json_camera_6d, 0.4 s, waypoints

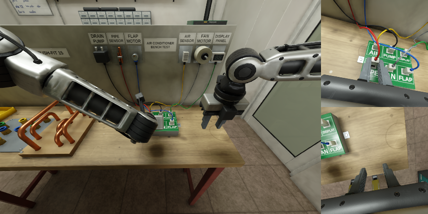R 179 63 376, 0 73 68, 100 -1 2, 41. L -47 57 469, -1 4 100, 100 -1 1, 17. Base. Head -2 38. Camera 1285, 0 -79 -62
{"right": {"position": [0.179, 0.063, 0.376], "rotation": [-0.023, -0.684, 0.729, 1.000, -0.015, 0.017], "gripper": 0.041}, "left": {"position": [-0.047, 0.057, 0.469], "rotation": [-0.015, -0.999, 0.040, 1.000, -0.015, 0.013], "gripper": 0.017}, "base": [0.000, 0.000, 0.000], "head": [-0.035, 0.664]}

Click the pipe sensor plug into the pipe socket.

{"right": {"position": [0.179, 0.063, 0.377], "rotation": [-0.022, -0.685, 0.729, 1.000, -0.015, 0.017], "gripper": 0.041}, "left": {"position": [-0.048, 0.065, 0.474], "rotation": [-0.003, -1.000, 0.023, 1.000, -0.003, 0.011], "gripper": 0.000}, "base": [0.000, 0.000, 0.000], "head": [-0.036, 0.664]}
